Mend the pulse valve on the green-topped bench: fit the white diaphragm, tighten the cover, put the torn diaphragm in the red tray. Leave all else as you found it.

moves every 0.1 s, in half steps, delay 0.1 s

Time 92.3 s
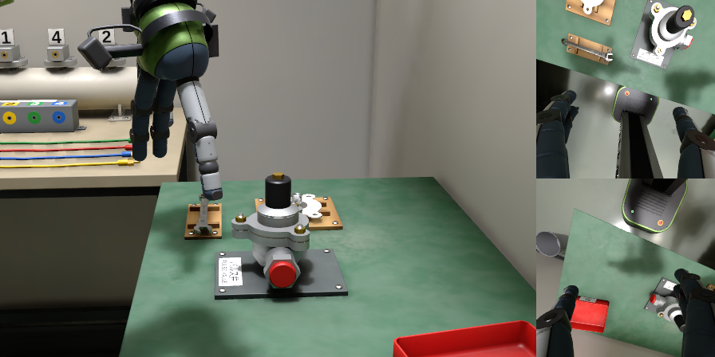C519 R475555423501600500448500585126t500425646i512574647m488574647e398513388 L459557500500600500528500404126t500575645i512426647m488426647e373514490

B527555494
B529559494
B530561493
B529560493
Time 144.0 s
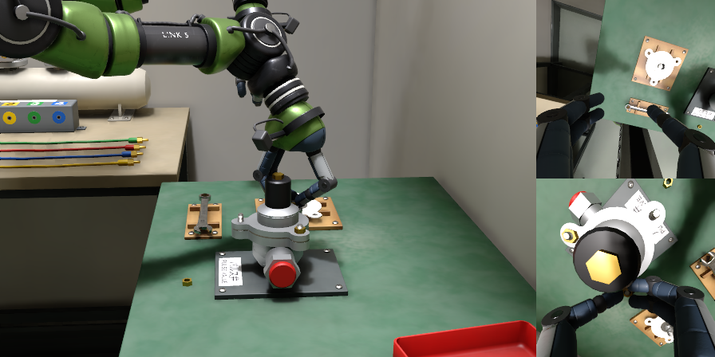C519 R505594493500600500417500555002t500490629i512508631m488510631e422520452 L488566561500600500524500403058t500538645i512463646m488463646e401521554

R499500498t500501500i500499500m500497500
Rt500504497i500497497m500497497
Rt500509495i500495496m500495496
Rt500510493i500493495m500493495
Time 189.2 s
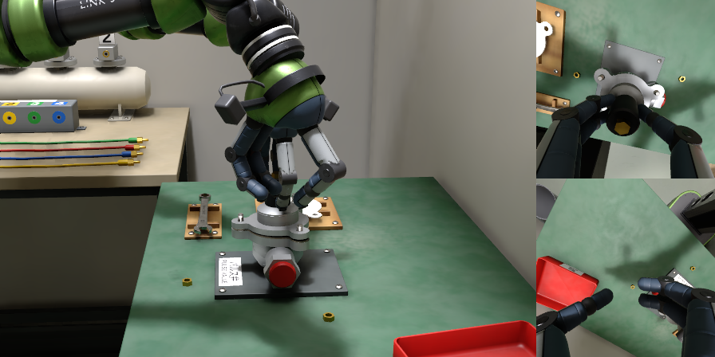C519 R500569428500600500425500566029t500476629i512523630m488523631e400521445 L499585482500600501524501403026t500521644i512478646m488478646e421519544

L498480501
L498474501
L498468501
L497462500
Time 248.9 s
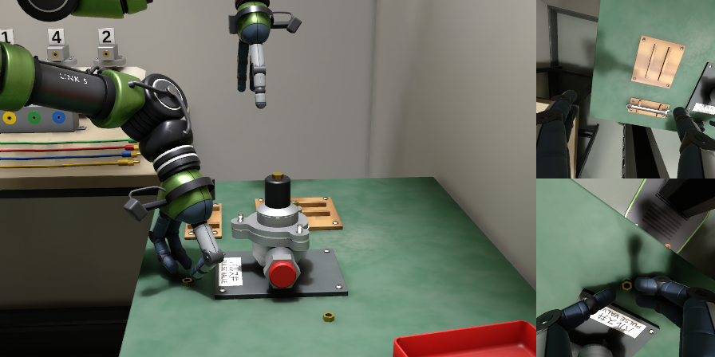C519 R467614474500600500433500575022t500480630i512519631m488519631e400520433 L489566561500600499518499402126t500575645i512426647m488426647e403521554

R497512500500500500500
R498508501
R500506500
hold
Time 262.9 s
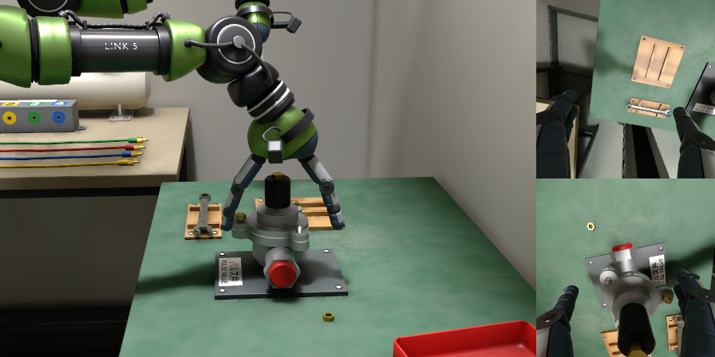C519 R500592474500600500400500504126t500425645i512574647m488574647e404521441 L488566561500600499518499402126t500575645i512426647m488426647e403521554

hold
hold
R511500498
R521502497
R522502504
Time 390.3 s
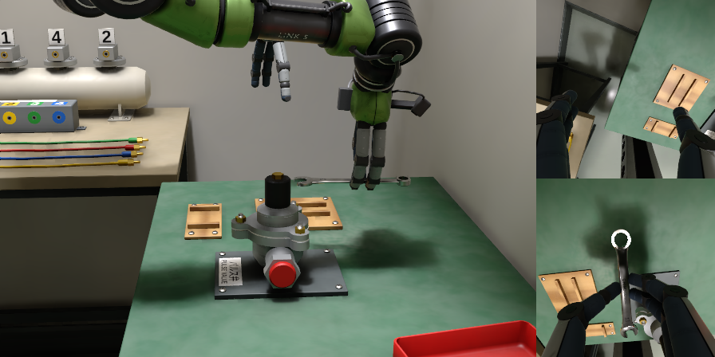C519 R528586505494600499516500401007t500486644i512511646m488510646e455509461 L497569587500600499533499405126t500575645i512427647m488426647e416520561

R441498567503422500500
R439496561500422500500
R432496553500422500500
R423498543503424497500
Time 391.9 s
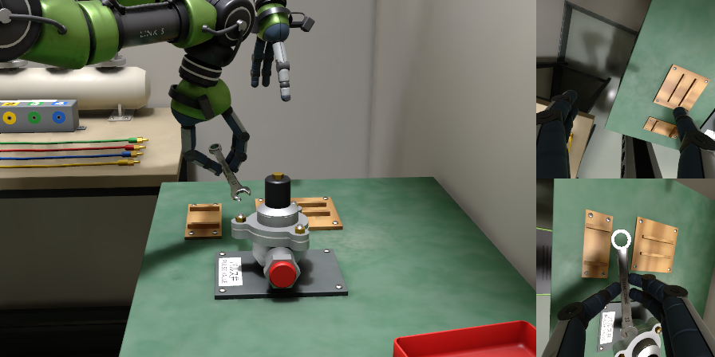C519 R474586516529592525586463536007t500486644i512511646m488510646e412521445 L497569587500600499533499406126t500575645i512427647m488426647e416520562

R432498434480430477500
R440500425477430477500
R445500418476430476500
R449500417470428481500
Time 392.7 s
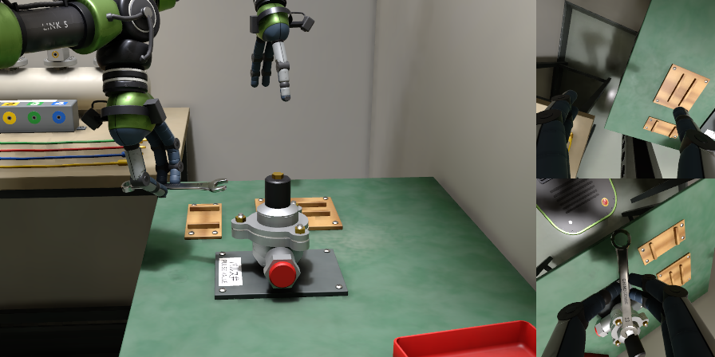C519 R456586490528593523518472594007t500486644i512511646m488510646e397517422 L497569587500600499533499406126t500575645i512427647m488426647e416520562

R507510404458426507500
R511510403461426513500
R514510406468426518500
R514516424475440519500
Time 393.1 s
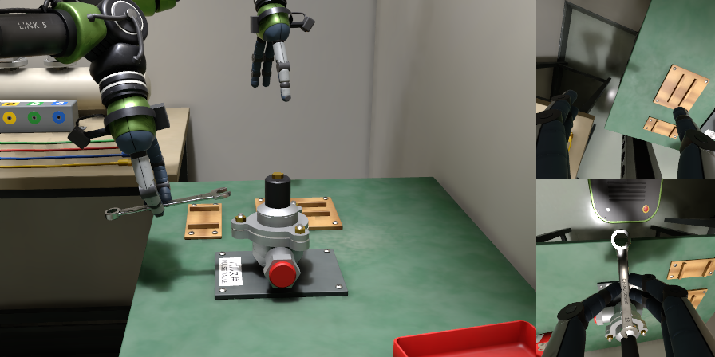C519 R458587474516598510476494597007t500486644i512511646m488510646e390515419 L497569587500600499533499406126t500575645i512427647m488426647e416520562

R514520448482456519500
R510522475491476514500
R506518492495488507500
R503512500
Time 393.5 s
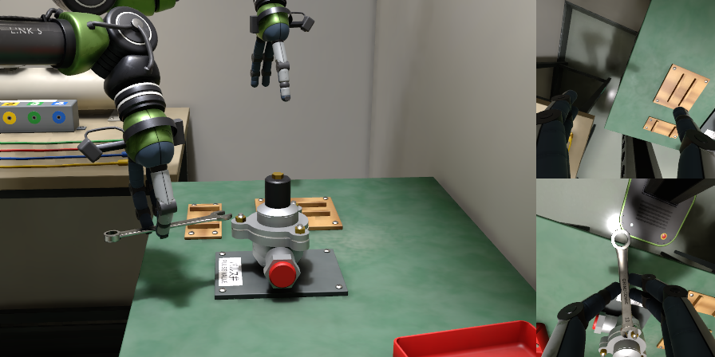C519 R460591465504600503453499588007t500486644i512511646m488510646e388516422 L497569587500600499533499406126t500575645i512427647m488426647e416520562

hold
R498500501
hold
hold
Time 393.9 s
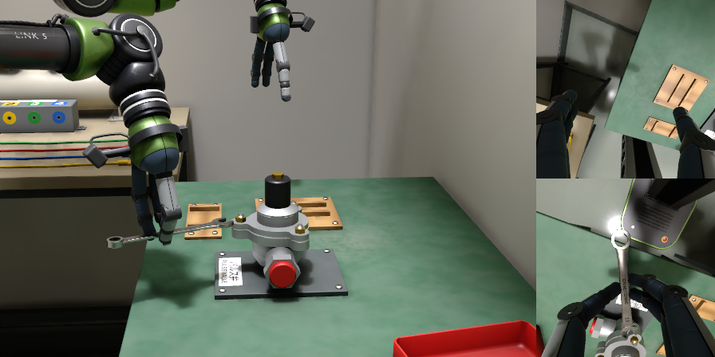C519 R460592466504600502452500588007t500486644i512511646m488510646e388516423 L497568587500600499533499406126t500575645i512427647m488426647e416520562

hold
hold
R498500501
hold
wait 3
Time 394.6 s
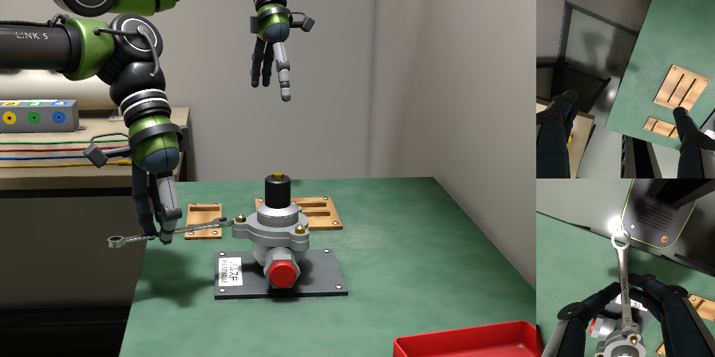C519 R460592466504600503452500588007t500486644i512511646m488510646e388516423 L497569587500600499533499406126t500575645i512427647m488426647e416520562

R500498497500496500500
R506498495500490500500
R509498495500488500500
R510498494502486499500
R510498494502486499500
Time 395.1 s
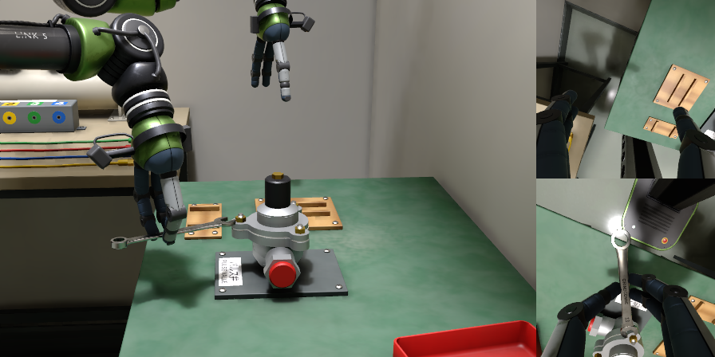C519 R462592465504600503447500585007t500486644i512511646m488510646e387516423 L497569587500600499533499406126t500575645i512427647m488426647e416520562

R510498494500486497500
R510498494499486498500
R509498495499486498500
R507500499500490500500
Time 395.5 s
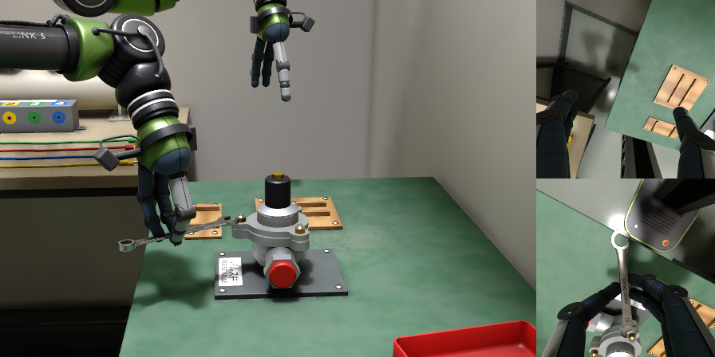C519 R464592464504600503440500580007t500486644i512511646m488510646e386515424 L497569587500600499533499406126t500575645i512427647m488426647e416520562

R505500503
R504500505
R504498505
R503498503
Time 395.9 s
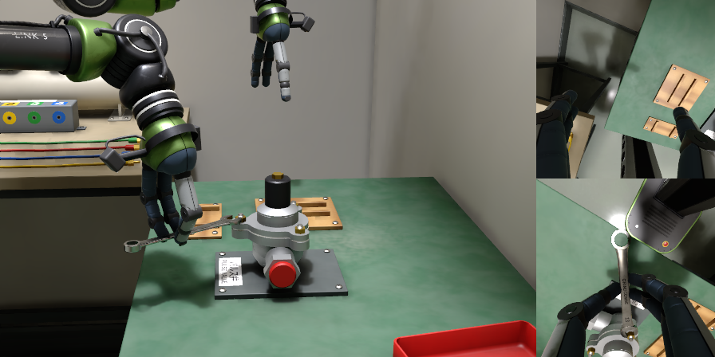C519 R465592465504600503438500578007t500486644i512511646m488510646e387516425 L497569587500600499533499406126t500575645i512427647m488426647e416520562

R503498503
R503498503
R503500503
R502500506
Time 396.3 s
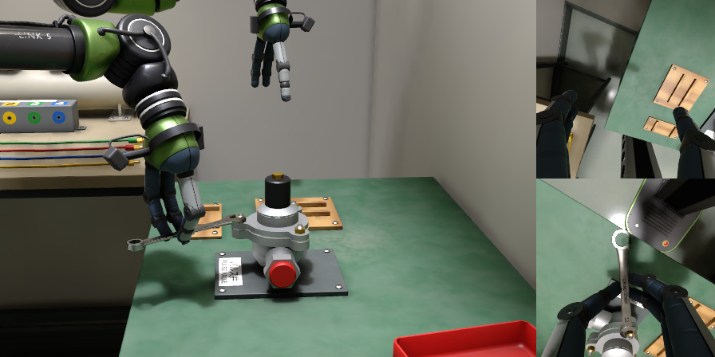C519 R466592466504600503438500578007t500486644i512511646m488510646e387516425 L497569587500600499533499406126t500575645i512427647m488426647e416520562

R504500507
R505498506
R507498508
R507498508
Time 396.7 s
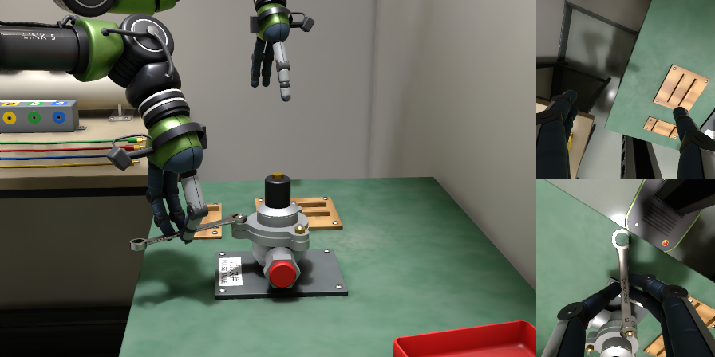C519 R467592467504600503438500578007t500486644i512511646m488510646e389517426 L497569587500600499533499406126t500575645i512427647m488426647e416520562

R504500507
hold
hold
R500498500
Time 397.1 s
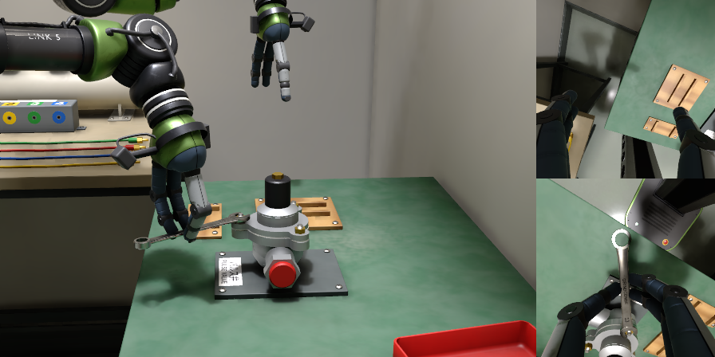C519 R468592468504600503438500578007t500486644i512511646m488510646e389517426 L497569587500600499533499406126t500575645i512427647m488426647e416520562

hold
hold
R495498504500504500500
R494500508500510500500
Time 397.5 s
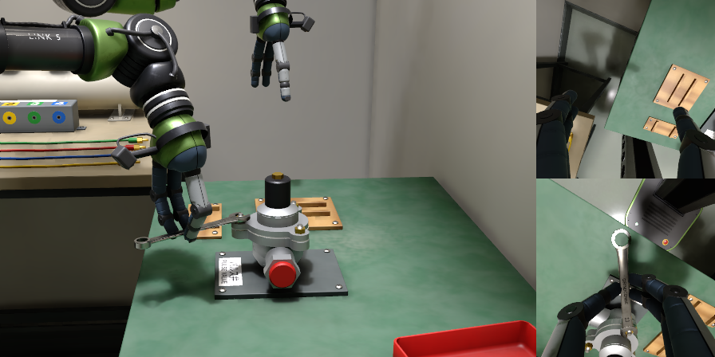C519 R468592468504600503438500579007t500486644i512511646m488510646e390517427 L497569587500600499533499406126t500575645i512427647m488426647e416520562

R491500514500520500500
R487500519500528500500
R487498522500532500500
R487498525500534500500
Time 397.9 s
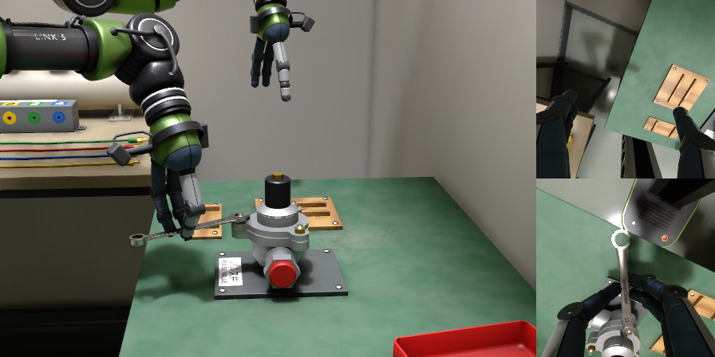C519 R466592470504600503450500587007t500486644i512511646m488510646e393518427 L497569587500600499533499406126t500575645i512427647m488426647e416520562

R487498525500534500500
R488498526500534500500
R491498526500534500500
R492500528500536500500
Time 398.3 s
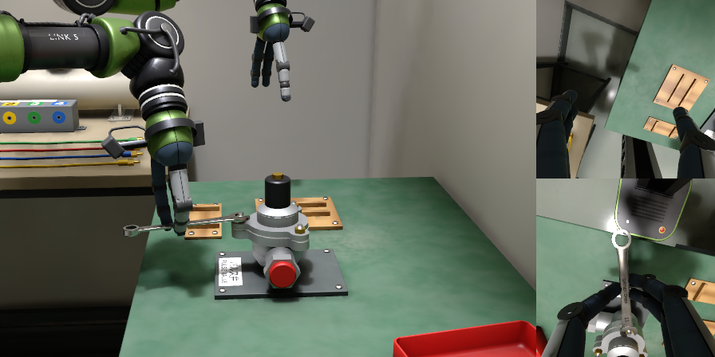C519 R464592475505600502468500595007t500486644i512511646m488510646e397519430 L497569587500600499533499406126t500575645i512427647m488426647e416520562

R494500527500536500500
R495498528500534500500
R497498524500530500500
R497498518500524500500
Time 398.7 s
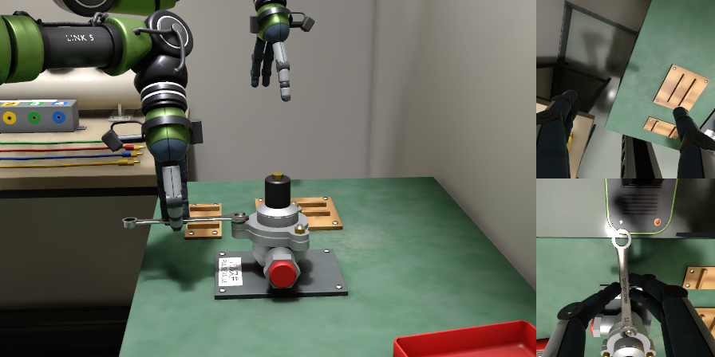C519 R463592479505600500488500599007t500486644i512511646m488510646e402520433 L497569587500600499533499406126t500575645i512427647m488426647e416520562

hold
R498500504
hold
R498498501
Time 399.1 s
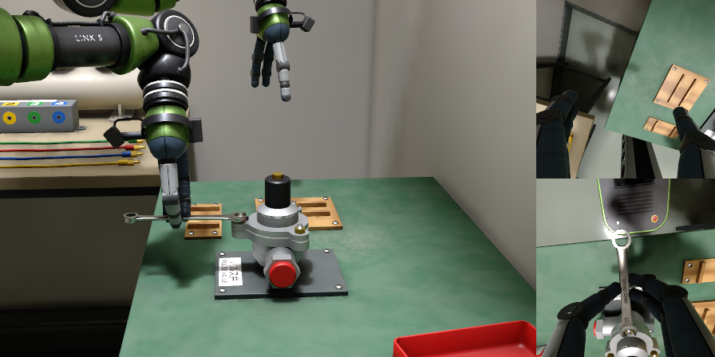C519 R463592480505600500494500600007t500486644i512511646m488510646e403520435 L497569587500600499533499406126t500575645i512427647m488426647e416520562

hold
hold
R499500498500498500500
R499500496500496500500
R499498493500494500500
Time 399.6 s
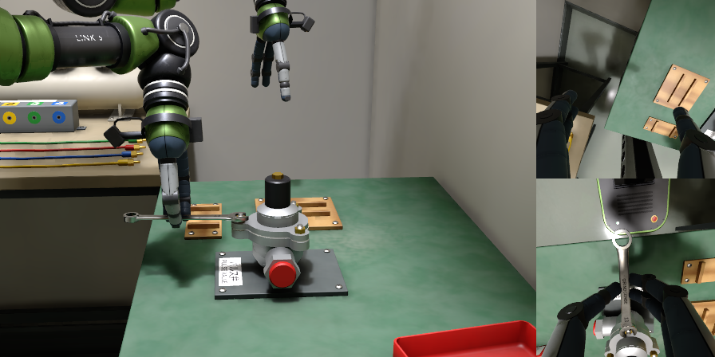C519 R463592480505600500493500600007t500486644i512511646m488510646e403520435 L497569587500600499533499406126t500575645i512427647m488426647e416520562

R499498493500494500500
hold
hold
R496498498
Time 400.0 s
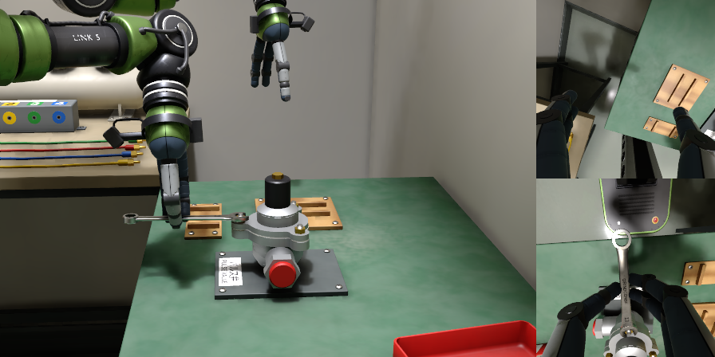C519 R463592480505600500491500600007t500486644i512511646m488510646e402520434 L497569587500600499533499406126t500575645i512427647m488426647e416520562

R492498497
R488496495
R481496493
R474496491
R471496488500496500500
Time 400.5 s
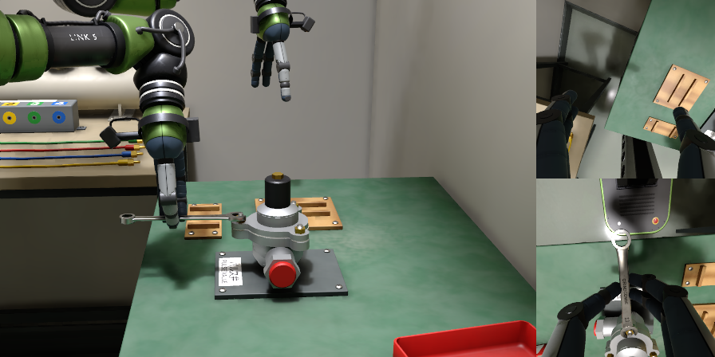C519 R461592479505600500491500600007t500486644i512511646m488510646e401520432 L497569587500600499533499406126t500575645i512427647m488426647e416520562

R481498475500480500500
R494500457500462500500
R508500448502448499500
R515500444502444499500
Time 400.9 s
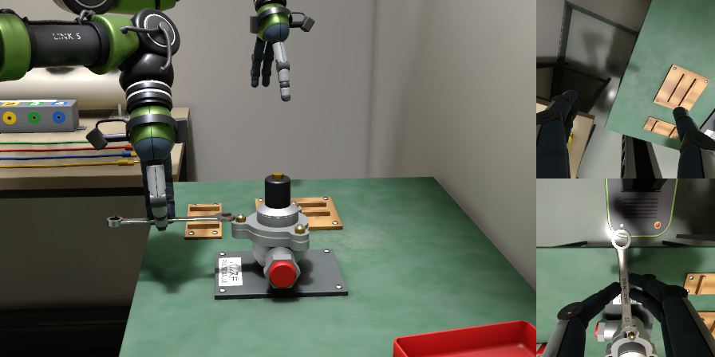C519 R459592474505600501477500597007t500486644i512511646m488510646e395518427 L497569587500600499533499406126t500575645i512427647m488426647e416520562

R521498448500442500500
R525498449499442498500
R527500452499440498500
R532500454500440497500
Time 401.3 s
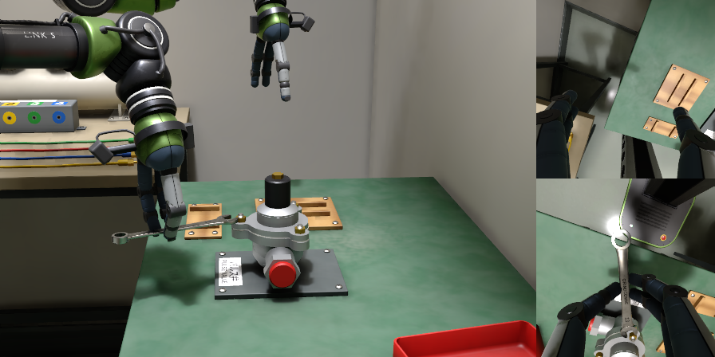C519 R463592465503600503446499584007t500486644i512511646m488510646e387516424 L497569587500600499533499406126t500575645i512427647m488426647e416520562

R536500459502440499500
R541500462502442499500
R542500466502442499500
R543498470500444497500
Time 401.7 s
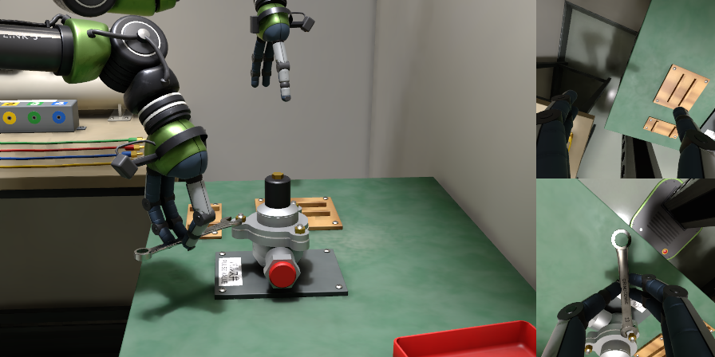C519 R470592459502600505420498560007t500486644i512511646m488510646e380514429 L497569587500600499533499406126t500575645i512427647m488426647e416520562

R531498478499460496500
hold
hold
hold
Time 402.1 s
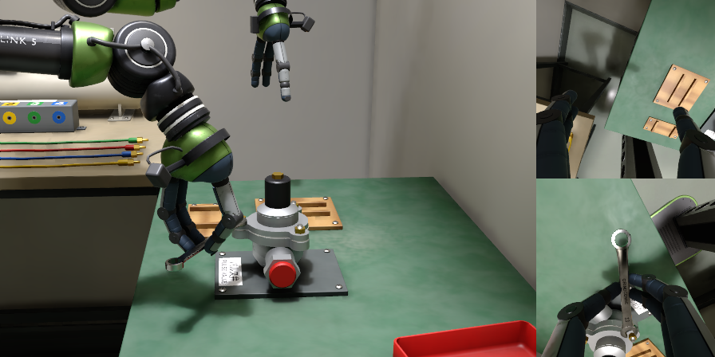C519 R475592456502600505409500542007t500486644i512511646m488510646e378515433 L497569587500600499533499406126t500575645i512427647m488426647e416520562

hold
hold
R498500501500498500500
R500500503500496500500
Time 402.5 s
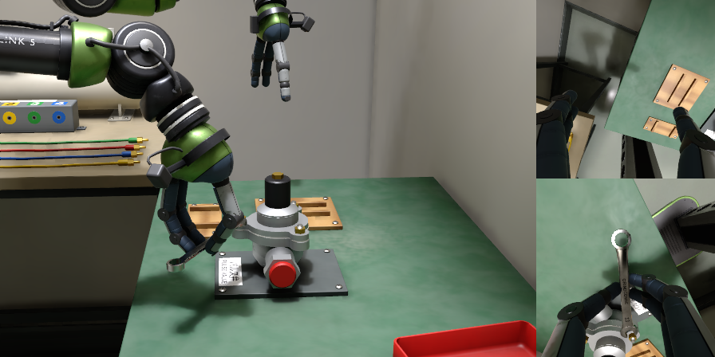C519 R475592455502600505409500541007t500486644i512511646m488510646e378515433 L497569587500600499533499406126t500575645i512427647m488426647e416520562

R502500506500494500500
R501500507
R499500508
R498500507
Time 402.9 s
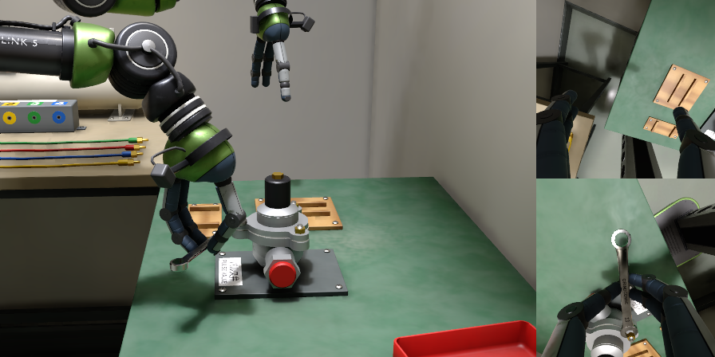C519 R475592457502600505408500539007t500486644i512511646m488510646e379515433 L497569587500600499533499406126t500575645i512427647m488426647e416520562

R500498506
R500498506
R500498506
R500498506
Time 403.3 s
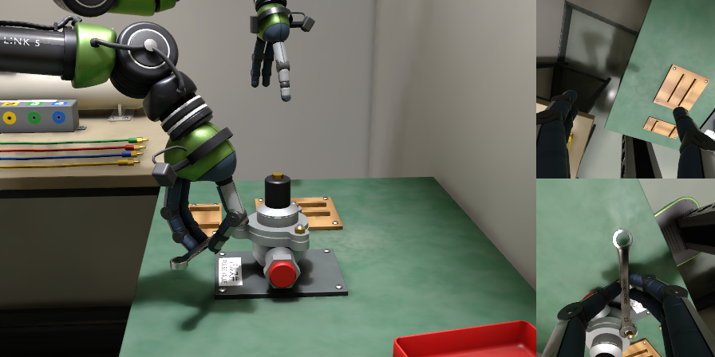C519 R475592458502600505408500539007t500486644i512511646m488510646e380515433 L497569587500600499533499406126t500575645i512427647m488426647e416520562

R500498506
R501500507
R502500509
R502500509
